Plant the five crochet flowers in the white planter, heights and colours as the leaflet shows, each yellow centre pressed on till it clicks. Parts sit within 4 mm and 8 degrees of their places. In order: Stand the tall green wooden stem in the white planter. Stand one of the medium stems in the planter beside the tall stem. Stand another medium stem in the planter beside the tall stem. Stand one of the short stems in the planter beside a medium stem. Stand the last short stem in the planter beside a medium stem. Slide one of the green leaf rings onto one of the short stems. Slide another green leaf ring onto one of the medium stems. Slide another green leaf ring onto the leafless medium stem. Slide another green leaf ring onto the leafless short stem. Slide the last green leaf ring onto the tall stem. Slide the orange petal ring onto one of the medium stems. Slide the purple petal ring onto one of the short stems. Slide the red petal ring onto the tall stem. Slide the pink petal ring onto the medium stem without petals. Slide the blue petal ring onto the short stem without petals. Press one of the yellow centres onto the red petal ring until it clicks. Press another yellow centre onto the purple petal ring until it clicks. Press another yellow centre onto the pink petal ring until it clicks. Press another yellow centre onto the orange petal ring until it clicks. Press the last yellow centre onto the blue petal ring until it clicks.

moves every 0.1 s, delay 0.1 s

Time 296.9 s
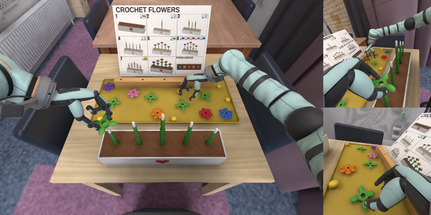C554 R527618348470585457418500558022t513515604i513563605m505536562e588575287 L466578293539585465434499425012t513477604i513443605m506464556e373537248 E500540

hold
hold
hold
R499502497i500501500 L500502499501498499500
R497506494 L500505498502496499500
R495510491 L500509498502497500500
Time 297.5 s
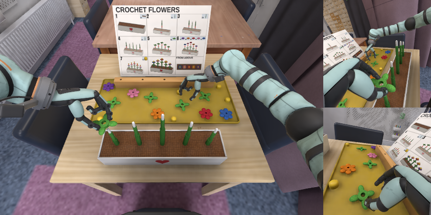C554 R527618347470585457418500558022t513515604i513563605m505536562e588575287 L466578293540585465435500424012t513477604i513443605m506464556e373537248 E500540

R495513490 L501512498
R496511492 L501511499501499500500
R497508494 L500510499
R497505496 L500511499
R498503496 L500512499
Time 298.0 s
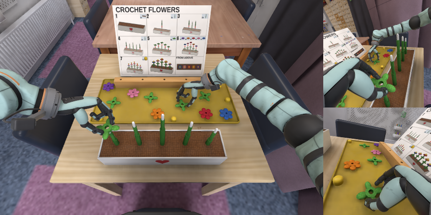C554 R525625344470585457418500558022t513515604i513564605m505536562e589579285 L466585293541585469437502422012t513477604i513443605m506464556e373539247 E500540

L500513499
L501514499
Rt500500501 L501520499
L500525499
Ri500499500 L500522499
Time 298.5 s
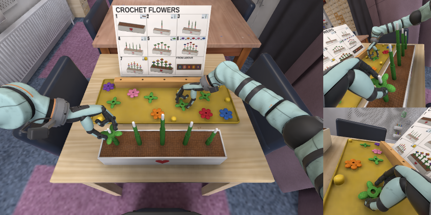C554 R524626343470585457418500558022t513515604i513564605m505536562e589580285 L466594293541585469437502422012t513477604i513443605m506464556e373544248 E500540

L501515499
Rt499499500 L501507499
hold
hold
hold
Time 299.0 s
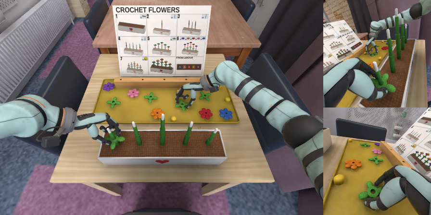C554 R524626343470585457418500558022t513516605i513563605m505536562e589580285 L466601293541586469437502422012t513477604i513443605m506464556e373549249 E500540

hold
Rt499498500 L501499499
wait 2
Rt500502500i500497500 L501498499t500497500i500504499m500500501
Rt500509500i500492500 Lt500499500i500501500m500500501
Rt500505500i500494500 L501497499t500501500i500499500m500500499
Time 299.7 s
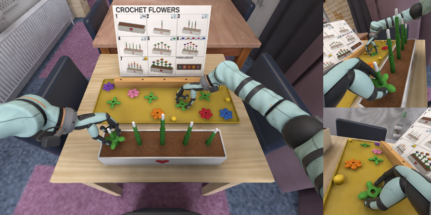C554 R524626343470585457418500558021t513516605i513562605m505536562e589580285 L466601293541586469437502422012t513478604i512443605m506464557e373548249 E500540

Rt500507499i500495499m500500499 L501496499i500498500m500500499
Rt500508498i501493498m501500497 L500491499t500502500i500498500
R500498499 L500485500t500503500i500497500
R500493499t499505499i500495499m500500497 L499481505500501500500t500506500i500495500m500500501
R501486498t499503500i500497500m500500497 L497483512500502501500t500509500i500493500m500500504
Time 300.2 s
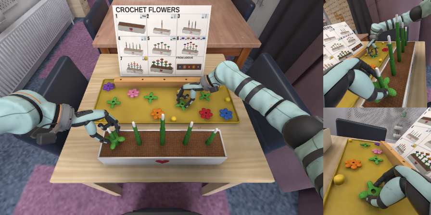C554 R524625343470585457418500558012t514522604i513556605m506536560e589580285 L466597293541586469437502422016t513480604i512439605m506464556e373546249 E500540

R500476492 L492496525501503502500m500500505e505503513
R500468484500501500500 L487512538502504502500e509516519
R499462477499502500500t500504499i500496499 L485518545502504503500m499500503
R498458472499503500500t501505499i500495499 L485519546502504503500
R498457469499503501500t501506499i500494499e528478491 L485520546503504503500
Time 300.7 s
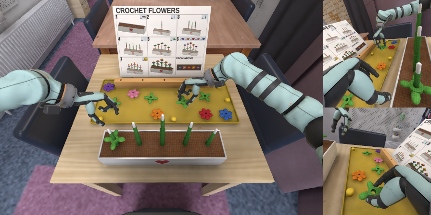C554 R524610336469585458420501560012t513522605i513557605m506536557e598575283 L460600312536588468432501427027t513488604i512433605m505464561e376551256 E500540

R499456469499503501500i501494499m500501499e525476492 L485520546503504504500
R499456469499503501500t501507498i501493498 L485520546503504504500
R498456469499503501500t500508498i501492498m500501498 L485520546503504503500
R498456469499503500500 L485519543503504503500
R498456468499502500500i501493499 L487516538503503504500
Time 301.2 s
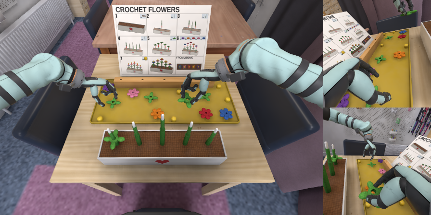C554 R523587319466585460424500565012t513522604i513556605m506537555e612561277 L451611338529590468426500433027t513488604i512433605m505464562e388563270 E500540

R498458466499503501500m500500499 L491512528503502503500
R498463464499503501500 L494507516502501502500
R498473461500503500500 L497502507
R497485460
R498494469499501501500 L500499499501500501500
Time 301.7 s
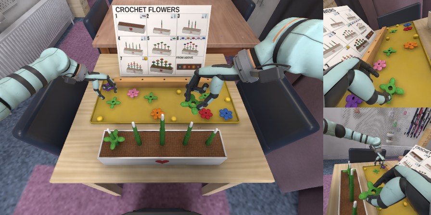C554 R521569300464585463428500570012t513523604i513556606m506537554e620547271 L447617349525592469423500436027t513488604i512433605m505464562e398567279 E500540

R499498481
R499499491499500500500
Rt501506499i501494498
Rt501504500i500496499m500500501
Rm500500502
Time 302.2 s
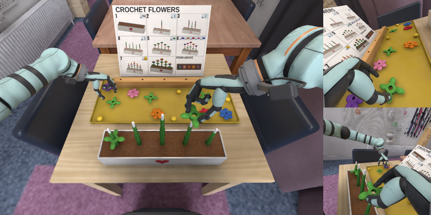C554 R521569293463585462429500570012t513522604i513556605m506537554e622544268 L447617349525592469423499436027t513488604i512433605m505464562e398567279 E500540

Rt501505499
Ri501495499
R500501499 L501500498t500498500i501502500
R500506499501500501500 L501504497t500493500i501506500m500500499
R500510498 L502509495t500498500i500501500m500499500
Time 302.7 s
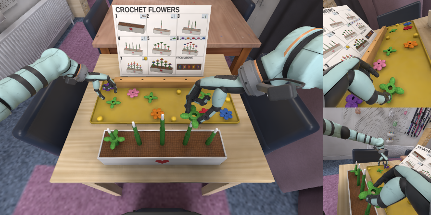C554 R521570293463585462429500570012t514522605i513557606m506537556e622545268 L447617349525592470423499436026t513488604i513434605m505464562e398567279 E500540

R500512498500501501500 L504513493t500494499i500505499m500500499
R500512499 L504513493t500501500i499500500m500500501
R500509499 L504511495
R500509499 L503508496
R500511499 L501504497t500501500i500499500
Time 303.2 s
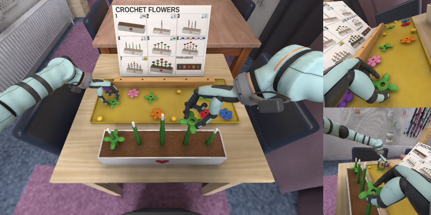C554 R521576293461584462429499571012t514522605i513557605m506537556e623549267 L449624346525592469423499436022t513485604i512437605m505464562e398571278 E500540

R500513499 L501501498
R500513499
R500517499
R500523499501500500500
R500524499
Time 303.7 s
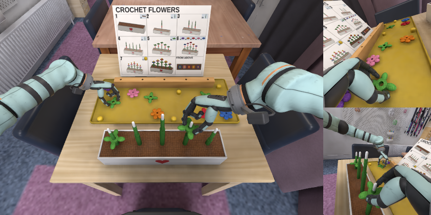C554 R521585293461584462429499571012t514522605i513557605m506537556e623553266 L449625346525592470423500436023t513485604i513436605m505464562e399572277 E500540

R500518499
R500510499
hold
hold
hold
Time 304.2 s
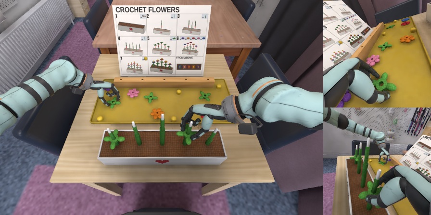C554 R521593293461584463429499570012t514522605i513556605m506537556e623559265 L449625346525592470423500436023t513485604i513436605m505464562e399572277 E500540

Rt500502500i500497500 Lt500494500i500505500
R500497499t501500500i500499500 Lt500489500i500511500
Rt500499500i500501500 Lt500493500i500508500
R500496499t500498500i500502500 Lt500496499i501505499m500500499
R500492499t500498500i500503500 L499500498500499500500t500494498i501506498m500500497
R500486499t500497500i500503500 L499499498
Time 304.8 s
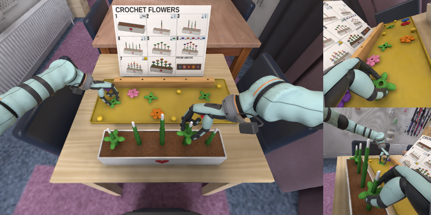C554 R521591293461584463429499570015t514520605i513558606m506537556e623558265 L449625346525592470423500436013t513478604i513442605m505464562e399572277 E500540

R501480501t499492500i500508500m500499502 L500494499t500494499i500506499m500500497
R504479505500502500500t499492500i500508500m500499504 L501487498t500496499i500505499m500500497
R510489515500508500500m500500505 L505478492t500497500i500503500e492487498
R517503526500514500500m500500504 L509472485e487483495
R522511533500516500500 L514467478500499500500
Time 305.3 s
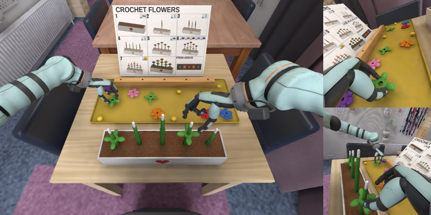C554 R524585298459584466435499576027t513512605i513567606m506537560e624553265 L450619344525592470424500435012t513478604i513443605m505464557e396569276 E500540

R523515535500516500500 L518465472t501496499i501505499
R521516532500516499500 L519463469500499499500t501495499i501506499
R518515527500517499500 L519463469500498499500t501494499i501507499m500499499
R517517527500518500500 L519463470
R519520529500518500500 L520463470499499499500t500493498i500507498m500499498
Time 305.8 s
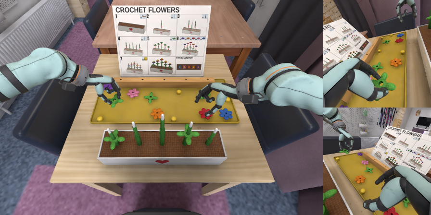C554 R535593317450584479462500592028t513512605i513568606m506537562e626555261 L460601329526592472426500433012t513478604i513443606m505463557e386557270 E500540

R520521531501518499500 L520464469499499499500
R520521532501518499500 L520464469499499500500
R520521531500518499500 L520464469499498500500t500493499m500500499
R520521531500518499500 L520465468499498499500
R519521531501519499500 L521468466499499499500
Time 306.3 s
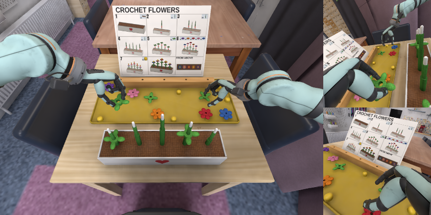C554 R545605335447584496494501600028t513512605i513568606m506537562e625561262 L471582313527592472428500430012t513478604i512443605m505462555e382545267 E500540

R519521531501518500500 L522471465
R518519529501517500500 L522477466500499500500
R515517525500515499500 L520483469
R511512518500511499500 L515488477499499499500
R506507510501507499500 L509492486
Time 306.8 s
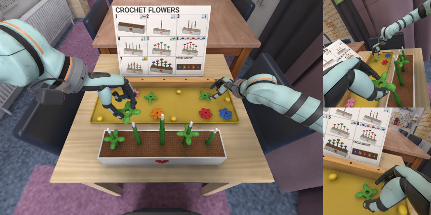C554 R555616351448585511524501597028t513512605i513568606m506537562e619571265 L482570295527592473430500429012t513477605i512443605m505463554e383536267 E500540

R502502504 L504496493
Lt500494499i501506499
R500499499500501500500 Lt500496499i501504499m500500501
R500499499 Lm500500502
hold
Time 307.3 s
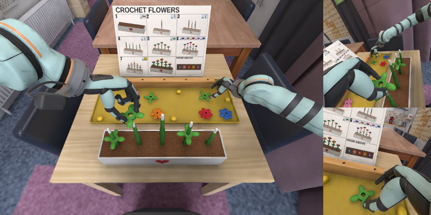C554 R556618354449585514528501596028t513512605i513568606m506537562e618573266 L484569293528592472430500429012t513478605i513443605m505463555e384535268 E500540

hold
hold
R499498499
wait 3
R498502500t500502500i500498500 L500504498500501500500
R495506501t500507499i500494499m500500499 L500509498
R492510501501500500500t500503500i500497500m500500501 L500511499499501499500
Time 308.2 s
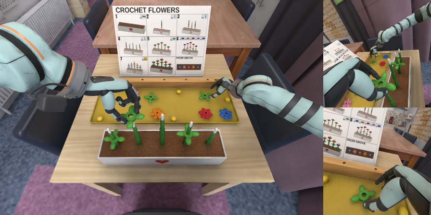C554 R555619354449585514529501596026t513513605i513567606m506537562e617574266 L484570293528592472429499429012t513478604i513443605m505463556e384536268 E500540

R490513502t500503499i500497499 L500512499
R492512502t500499500i500501500 L500511499
R494508500i500501500 L500508499e501501501
R496505500i500501500 L500509499e500503501
R498503500 L500512498
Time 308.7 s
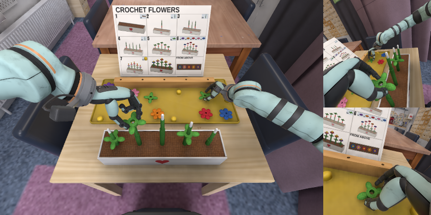C554 R551625355449585515528500596022t513515604i513564605m506536563e613579267 L484577293528591471429500430012t513478604i513443605m505463556e384539268 E500540

L500513499
R499499499 L499514499
L499520499
Rt499500500 L500525499
L500522499
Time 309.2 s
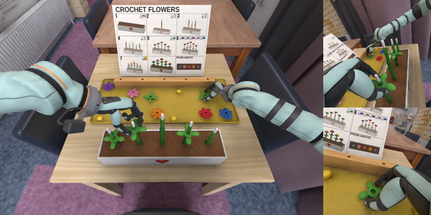C554 R551626355449585515528500596022t513515604i513564605m506537563e613580268 L484587293528591471429499430012t513478604i513443605m505463556e384544269 E500540

L500514499
Rt499499500 L500506499
hold
hold
Rt499502500i500498500 L500498499i500503500m500500501
Rt500508500i500492500 Lt500499500i500501500
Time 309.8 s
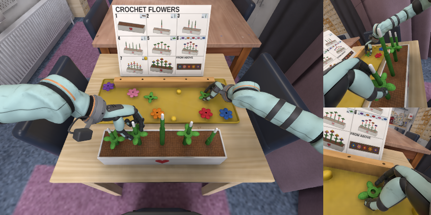C554 R551626355449585515528500596022t513515604i513564605m506537563e613580268 L484592293528591471429499430012t513478604i513443605m505463556e384548269 E500540

Rt500512500i500489500 L500497499t500501500i500499500m500500499
Rt500502500i500498500 L500496499t500502500m500500499
Rt500505499i501496499m500500498 L500492499t500502500i500498500
R500498499t499506498i501495498m500500497 L500486499t500503500i500498500
R500492499t499505499i500495499 L500479499t500506500i500494500m500500501
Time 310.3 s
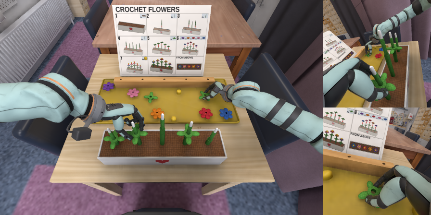C554 R551626355449585515528500596013t514521605i513557605m506537562e613580268 L484591293528591471429499430015t513479605i513441605m505463556e384547269 E500540

R500485498500499499500t499503500i500497500m500500497 L500476501t500509500i500493500m500501504
R498479491500495499500t500502500m500500497 L501479506501500501500t500507500i500494500m500500505
R496474483500491500500t501503499 L502487514501501501500m500500505
R495469475500487501500t501505499i501496499 L502503526501502501500m500500503
R494466469500483500500 L502518537502502501500
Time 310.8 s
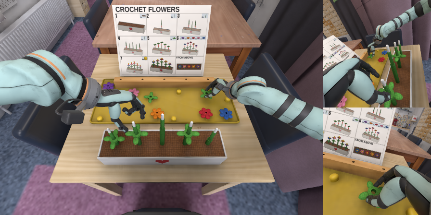C554 R550617351449585512522500598012t513522604i513557605m506537558e616574267 L484581296527592471429499430027t512488605i513434605m505463560e385542270 E500540

R493466466500481500500i500495499 L503525542503501502500
R493465465499480501500t500505499i500494499m500500499 L503526542503501502500
R493464465499480501500t500506499 L503526542503502502500
R492465465500480500500t501507499i501493499m500501498 L502525542503502502500
R492465465500480500500 L502526543503501502500
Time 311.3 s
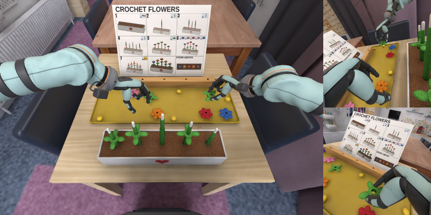C554 R547599333448585494488500599012t513522604i513556605m506537557e626558260 L486594319523593473426499433028t513488605i513433605m505463562e394552279 E500540

R492465466499481501500i501493498 L503526543503501502500
R492467468499481501500m500500499 L502526542504501502500
R493471469499480500500 L502526542504501502500
R493477468499481500500 L502524540504501502500
R492481466499483501500 L502520535503501502500
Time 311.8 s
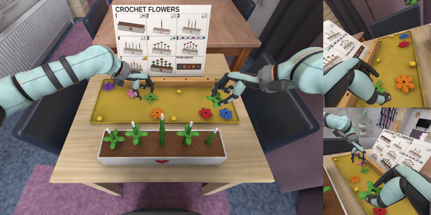C554 R543583315454585476454500589012t514522605i513556605m506537555e630547255 L487608343519595476424499436028t513488605i513433605m505463562e409563287 E500540

R491486461499483501500 L502514524
R490492459500484500500 L501509514502500501500
R492497468500488500500
R495499480499492501500 L499500501
R498499491
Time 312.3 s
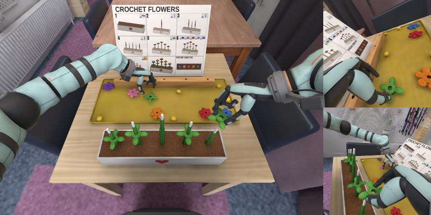C554 R539577295462585464431500572012t514522605i513556605m506537555e631543251 L488616355517596478422499437028t513488605i513433605m505463562e420567291 E500540

Rt500505499i501496500 L499499499501500500500
Rm500500501
Ri500496499m500500502
hold
hold
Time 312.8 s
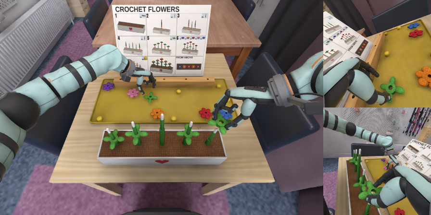C554 R539577293462585462429500570012t514522605i513556606m506537555e631543250 L487616355517596479423500437028t513488605i513433605m505463562e420567291 E500540

hold
L499498499
hold
L499497498
L499498498
hold
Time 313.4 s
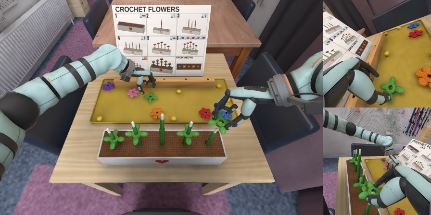C554 R539577293462585462429500570012t514522605i512556605m506537556e631543250 L487616355517596479423500437028t513488605i513433605m505463562e420567291 E500540

R499501498501499500500 L500501498t500498500i500501500
R498505497501498500500 L501504498t500494499i500506499m500500499
R498509498501498500500e499505503 L501509496t500497500i500502500m500500501
R499512499 L502514495t500497500i500502500m500500501
R500512498 L502515495500500499500t500501500m500500501
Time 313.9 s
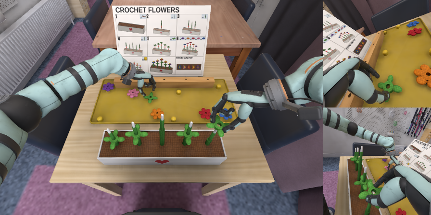C554 R538581293463585463427499568012t514522605i512556605m506537556e631545251 L488620355517596479423500437022t513485604i513436605m505464562e420569291 E500540

R500510498 L502512496
R499508499 L502507497500500500500t500501500
R499511499 L500505497
R499513499 L500502497
R500513499 L500499498
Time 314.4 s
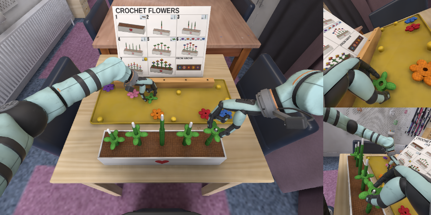C554 R538588293463585462427499568012t514522605i512556605m506537556e631548251 L489626353518596478423500437023t513485604i513437605m505464563e422573290 E500540

R500516499
R500523500
R499524499 Li500499500
R499518499 Lt500499500
R499510499
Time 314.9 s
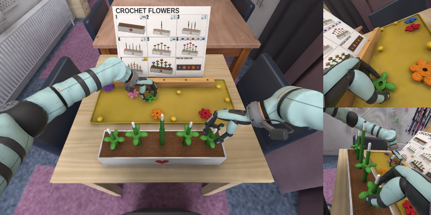C554 R538600293463585462427499568012t514522605i512556605m506537556e631555251 L489626353517596478423500437023t512486604i513437605m505464563e422573290 E500540

hold
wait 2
Rt500502500i501498500 Lt500495500i500505500
Rt501500500i500499500 Lt500489500i500511500
Rt500499500i500501500 Lt500488500i500512500
Rt500498500i500502500 Lt500496499i500503499m500500499
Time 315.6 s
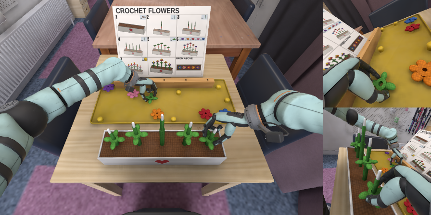C554 R538602293463585463427499568013t514522605i513557605m506537556e631557251 L489626353517596478423500437018t513482604i513440605m505464563e422573290 E500540

Rt500498500i500503500 Lt500494498i501505498m500500497
Rt500497500i500503500 L499500499
Rt500492500i500508500m500500502 Lt500493499i501507499m500500497
Rt499492500m500499504 Lm500500497
Rm500499504
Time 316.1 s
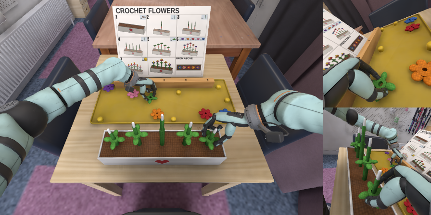C554 R538602293463585463427499568019t514518605i512562605m506537557e631557251 L489626353517596478423500437012t513478604i513444605m505463560e422573290 E500540

Rm499500504 Lm500500497
Ri500501500
hold
Lm500499498
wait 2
R500498499
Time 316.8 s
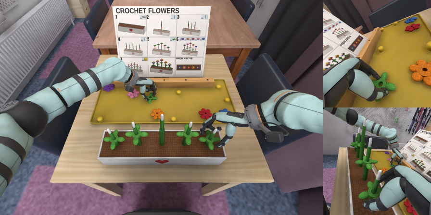C554 R538602293463585463427499568027t513512605i513567605m505537562e631557251 L489626354517596478423500437012t513478604i513444605m505462554e422573290 E500540

R500497499 L499496499
L499490499
R499494499 L501480495
R499489499 L502471486500499500500e485483501
R499483499 L503463478
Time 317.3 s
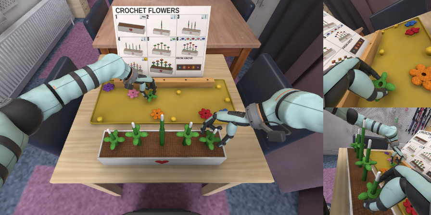C554 R538600293463585462427499568027t513512605i513567605m505537562e631556251 L489620352517596479423500437012t513478604i513444605m505462554e420571290 E500540

R499477498 L505458472500499500500
R501475501500499500500 L506456469499498500500
R505475505501498499500 L506456468
R506483514502497498500 L506456468499499500500
R504497525504494497500 L506456468499498500500
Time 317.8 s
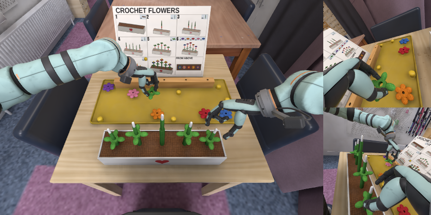C554 R540589295465586463426499567028t513512605i513567605m505537562e631549251 L493598337518596480425500434012t513478604i513444605m505462554e408557288 E500540

R493508530505492497500 L506456468
R475514528505493496500 L506456468499499499500
R463516525505493496500 L506456468499499499500
R459517523506493496500 L505456468499498500500
R459517523506493496500 L506458465
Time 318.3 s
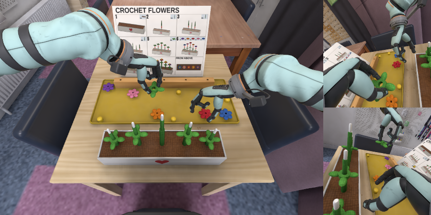C554 R530595310476591465417499556028t513512605i513567605m505537562e621559267 L496575319519596480427500431012t513478604i513444605m505462554e402541286 E500540

R459517523506493497500 L508462461500499500500
R459517524506494497500 L509471458500498500500
R459517523506494497500 L509483457499498500500
R461517522506494497500 L507492463t501494499
R465516520506494497500 L505497474
